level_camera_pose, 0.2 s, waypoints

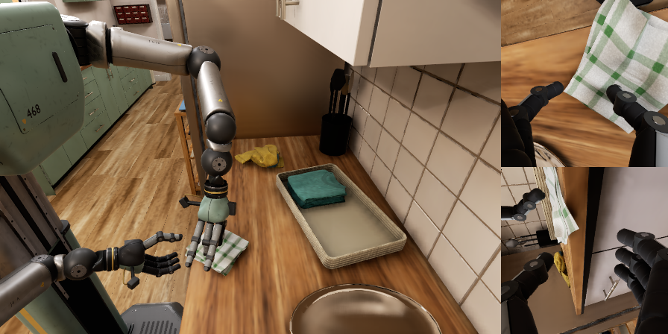R -247 621 519, 88 29 39, -26 96 -11, 72, tips 0 -46 145, 23 44 147, 0 44 147, -23 44 147. L -120 562 477, -10 94 -33, 24 34 91, 50, tips 0 35 146, 23 -101 130, 0 -32 147, -23 -100 131. Base. Camera 1524, -2 55 84, 100 4 0
R438655380588529539474596489072t500500500i500500500m500500500r500500500 L470641369490594467524534591050t500500500i500500500m500500500r500500500 B500500500

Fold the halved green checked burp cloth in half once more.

R438655380588529539474596489073 L470635370491594468526533591048t500499500i500499499r500497497
